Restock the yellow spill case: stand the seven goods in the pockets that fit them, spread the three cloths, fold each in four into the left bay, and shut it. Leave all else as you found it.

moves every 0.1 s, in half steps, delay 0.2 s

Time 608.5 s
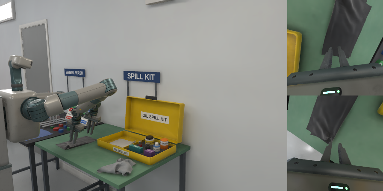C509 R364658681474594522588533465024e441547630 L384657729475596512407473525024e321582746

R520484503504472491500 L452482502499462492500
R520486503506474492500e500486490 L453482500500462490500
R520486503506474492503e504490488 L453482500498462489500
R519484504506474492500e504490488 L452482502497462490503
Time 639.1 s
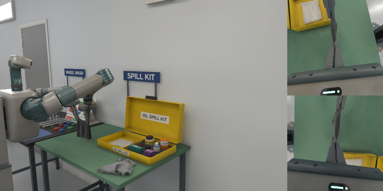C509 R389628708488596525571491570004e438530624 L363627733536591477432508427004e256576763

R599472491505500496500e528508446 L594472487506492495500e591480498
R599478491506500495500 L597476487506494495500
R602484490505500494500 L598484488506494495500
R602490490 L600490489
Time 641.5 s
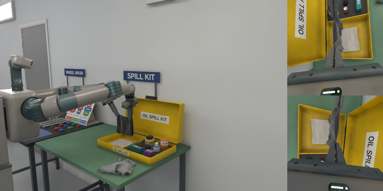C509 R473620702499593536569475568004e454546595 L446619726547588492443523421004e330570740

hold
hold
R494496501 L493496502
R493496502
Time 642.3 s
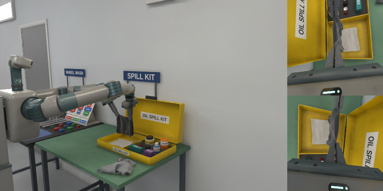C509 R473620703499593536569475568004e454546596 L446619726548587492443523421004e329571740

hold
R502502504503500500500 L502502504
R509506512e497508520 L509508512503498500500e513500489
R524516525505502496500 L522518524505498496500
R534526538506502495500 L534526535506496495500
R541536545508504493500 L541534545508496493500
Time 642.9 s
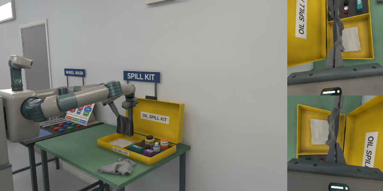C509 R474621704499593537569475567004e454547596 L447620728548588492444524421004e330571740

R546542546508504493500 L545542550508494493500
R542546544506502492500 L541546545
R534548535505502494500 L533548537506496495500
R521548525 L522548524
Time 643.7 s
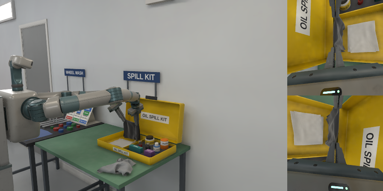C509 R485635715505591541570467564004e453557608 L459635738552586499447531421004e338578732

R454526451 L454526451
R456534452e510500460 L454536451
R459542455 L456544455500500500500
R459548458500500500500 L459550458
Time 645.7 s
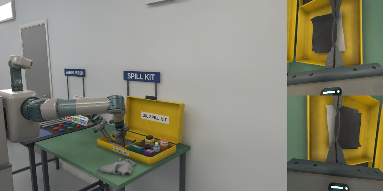C509 R459668685507590544569464563004e459566581 L432667709554584501449534421004e319597744

hold
R498498499501500498500
L497498498
hold
hold
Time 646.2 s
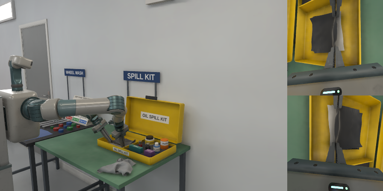C509 R458668685507590544569464563004e459566581 L432668709554584501449534421004e319598744

hold
R497498500500502500514 L497498500501500498514
hold
hold
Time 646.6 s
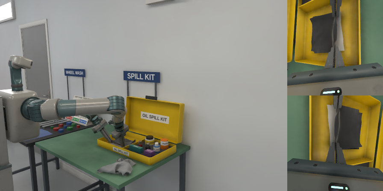C509 R459668685507590544569464563004e459567580 L432668708554584501449534421004e319598744

hold
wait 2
R495490496 L495490496
R492480494 L492482494
R488464489 L490466490
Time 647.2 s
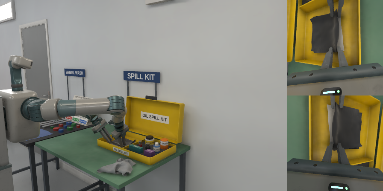C509 R459668685507590544570464562018e459567580 L432668709554584502449534421018e319598744

R483452485 L485454487
R483444480498496499500 L479444485497500500500
R484440471496492499504e497464478 L472440487
R491434458492484497500 L460436493492502501500
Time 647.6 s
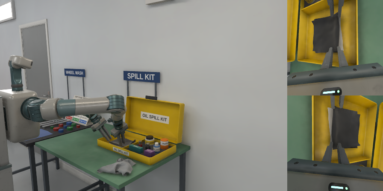C509 R457663683507589544570464562018e459565578 L430662707554584502449534421018e319596745

R497428443486476495503 L447430498489504502500e460458530
R501424434483470493500 L436426503485506504500
R503422428480468493503 L430422503485508504500
R506424425480466493500 L429424505483508503500
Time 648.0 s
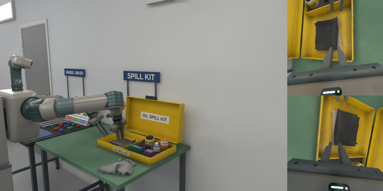C509 R456652676505591540563465570025e458558572 L424652706554584498448530420018e314591749

R510430426482466494503 L428428507483508503500
R512444427482464494500 L430436511483508503500
R515460429484464495500 L433446513484508501503
R518482431485462494500 L437458518486506499500
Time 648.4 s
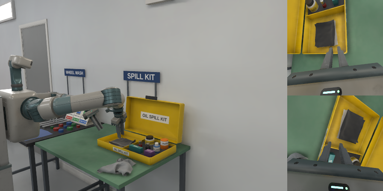C509 R458640664502595532547471583031e456552562 L413640707552584488445523420018e304584755

R523500435485462494504e498520469 L440470521487506498503
R525514436486462495500 L442478525488504496500
R527524436486462495500 L442484525488504496500
R527528436489462494500 L443486527489504494500e425504514
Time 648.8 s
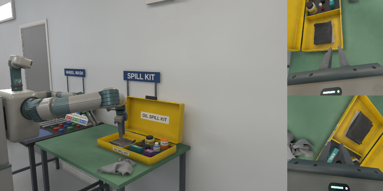C509 R461638653499597524527477594035e455552554 L403633710552583479442517420022e292582759

R528528439489462494504 L443488527489504494503
R528528439489464494500 L443488527489504494500
R528528439489464494500 L444488526489504494500
R529528437488462493500 L444488528489504494500
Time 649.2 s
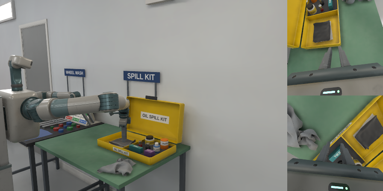C509 R466642643497598518505483598039e454556549 L394631715554580473441513421025e279582762

R529530437488462493505 L445488527489504494503
R529530437486462495500 L444488526488504496500
R529530437488462496500 L444488526488504496500
R531528438489462494500 L445486527489504494500
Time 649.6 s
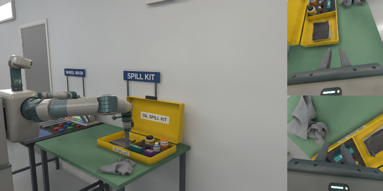C509 R471648632497599511483489598044e454559545 L385630719555577467439510421028e267584763

R529526440489464494503 L445488527489504494503
R526524445491468496500 L451488523491504496500
R522520454491472496500 L457490521492502497500
R515514466494480495500 L468492513494502498500
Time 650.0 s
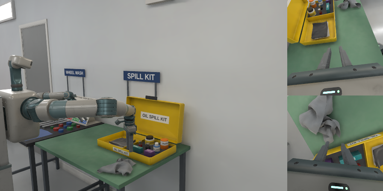C509 R476653622498600504463496593047e453562541 L376628724557573461438507422031e255586763

R509508477495486496500 L477494511
hold
R502500494 L493498502498500499500
hold
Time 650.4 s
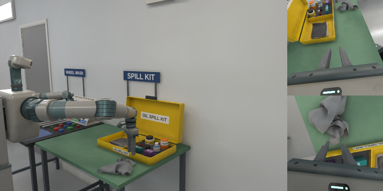C509 R479655617500600500452500588047e452563539 L372627727557571459437505422031e249587762

R498498499500500500500
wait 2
R498504499
R500514500
R503532502
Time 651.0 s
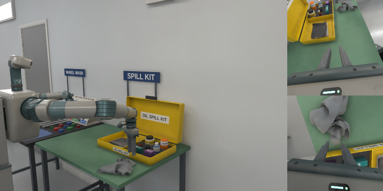C509 R479655617500600500451500587047e452564539 L371627727557570458437505422031e248587762

R505546504500502500500e509526519
R505556504e509528522
R506560502
R506556502501502498500
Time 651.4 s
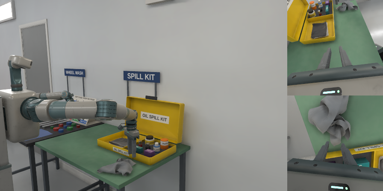C509 R480660617500600500452500587047e453565541 L371627727557570458437505422031e248587762

R504546501
R502534501
R500524500
R500516500
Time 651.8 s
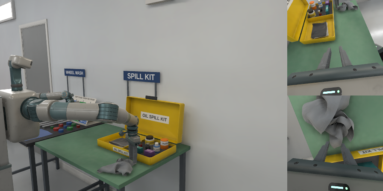C509 R481669617500600500453500588047e454569543 L371627727557570458437505422031e248587762

R498512499
hold
hold
R497500500
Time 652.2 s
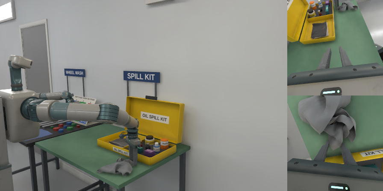C509 R481673617500600500453500588047e454570544 L371627727557570458437505422031e248587762

hold
hold
R498500499500500500490
R498500499500500500490
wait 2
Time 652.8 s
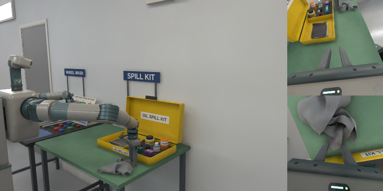C509 R481674618500600500453500588037e454571545 L371627727557570458437505422031e248587762

R498500499500500500493
hold
R498500499500500500490
hold
hold
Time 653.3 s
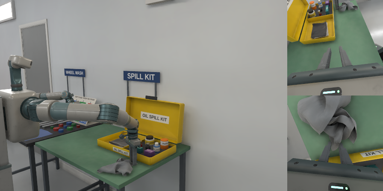C509 R481674618500600500453500588031e454571545 L371627727557570458437505422031e248587762

hold
R497500500500500500495
hold
hold
hold
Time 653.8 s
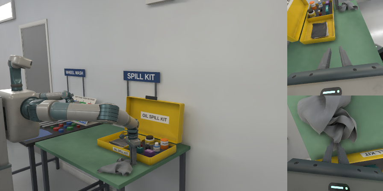C509 R481674618500600500453500588018e454571545 L371627727557570458437505422031e248587762

R497500498500500500491
R497500498500500500491
R497500498500500500495
hold
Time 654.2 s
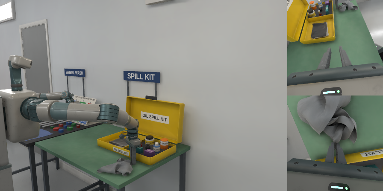C509 R481674618500600500453500588008e454571545 L371627727557570458437505422031e248587762

R498500499
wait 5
R496492499
R496480499501502498500 L497500498498500499500
R492458501 L495500496497502498500
R489436502502502497500 L494500498495502496500
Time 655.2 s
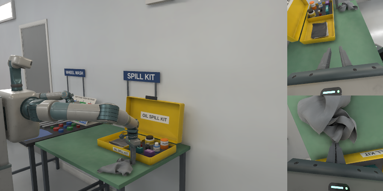C509 R481673618500600500453500588003e454571545 L371627727557570458437505422031e248587762

R483412503502502497500 L492500497495502494500
R481394506505502496500e489468472 L492500497493500492500
R479384505505502496500 L492500497493502492500e490506497
R479380505505502496500 L492502497492502494500e490508497
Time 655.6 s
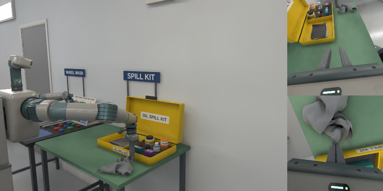C509 R480663618502600502454499589003e453568541 L371627727558568456437504423031e247588761

R478380503 L492502497492502494500
R478380506504502498500 L492502497490502493500
R474382508504504498500 L491500496492502491500
R472382511505504496500 L491500496492502491500
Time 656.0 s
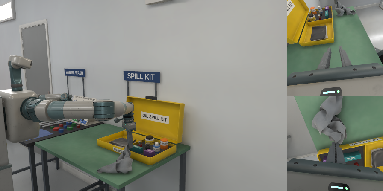C509 R476644619504600504455498589003e450563535 L370628726560564452436503423031e244589761

R465386517507506498500 L492502494492502491500
R459388522508506499500 L492502494492502491500
R453394530510508500500e498464509 L492504494492502491500
R447396535510510500500 L492502494492500491500
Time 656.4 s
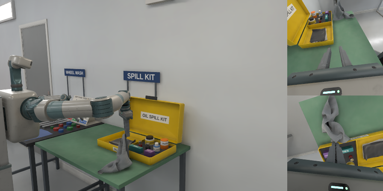C509 R472625621506600508457496590003e449560533 L369628725563559448435502424031e242592760

R443398540512510501500 L492504491492500491500
R440398541512510501500 L492502491492500491500
R440400541512510501500 L490502490490502490500
R440398541513510499500 L492502491490502490500
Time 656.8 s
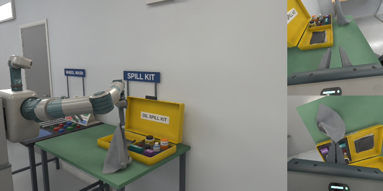C509 R464608627507599514462490592003e449554534 L368629725565553445435502424031e239595759

R439400542514512501500e498450526 L492502491490502490500
R439400542514512501500 L493502492492502491500
R439400542513512502500 L492502491492502491500
R440400541512510501500 L492504491492502491500
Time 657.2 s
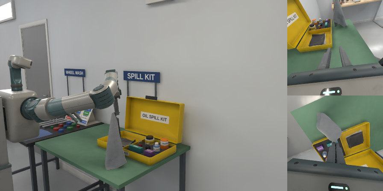C509 R455591634508598520468484593003e449548537 L367629723567546442434501425031e237599757

R439402542512510501500 L492502491492500491500
R438406544512510501500e490440537 L492502491490500490500
R433420547512510501500e489440539 L492502491492500491500
R430434551512510501500 L492504491492502491500
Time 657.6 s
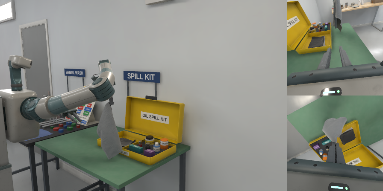C509 R445575641510596526473477594003e448539543 L366630722569540439434500425031e235602756

R424454556509512504500 L493502492492502491500
R419472560508512506500 L494504491492500491500
R411490566507512508500e493454564 L496504489493500492500
R409506570507510508500e491456570 L496504489494500491500
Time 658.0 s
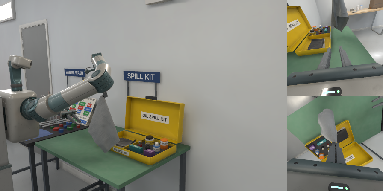C509 R434565650511595531480472594003e446529550 L364631721570534437433500426031e233606754

R405514572507510508500e490456574 L494504488493500492500
R405518572507510508500e490460582 L493504490493500492500
R405518572506510509500e486460587 L494504491493500492500
R408518571506510509500e484464590 L494504491495500494500
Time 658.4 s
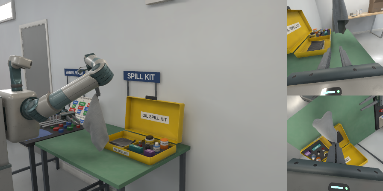C509 R419566662509594533487468594003e445521561 L364632719571528436433500426031e231609752

R415518564506510509500e481468583 L496504489495500494500
R425516554505508506500 L497502490496500495500
R443510540504506505500 L499502492496500495500
R461506526502504504500 L499500494
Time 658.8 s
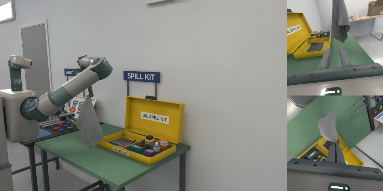C509 R405569674507593535494465594003e442514575 L363633718572523435433500426031e230612751

hold
R492500504
R498498499502500501500
hold
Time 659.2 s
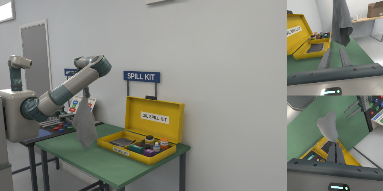C509 R398571679506593536497465593003e440511583 L363633718573521435433500426031e230613750

hold
hold
hold
R502500494 L501500496
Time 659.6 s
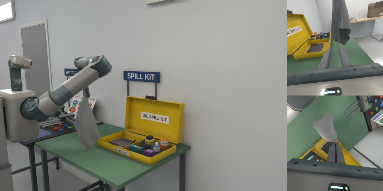C509 R398571679506593536497464593003e440512583 L363633718573521435433500426031e230613750

hold
hold
L501498496
hold
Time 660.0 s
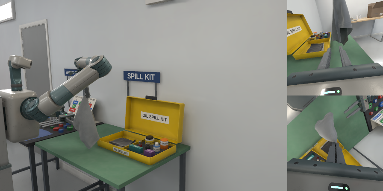C509 R399571679506593536497464593003e440512583 L363633718573521435433500426031e230613750

hold
hold
hold
hold
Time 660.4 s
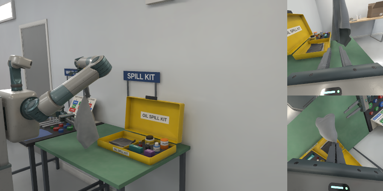C509 R399571679506593536497464593003e440512582 L363633717573521435433500426031e230614750

hold
hold
hold
hold
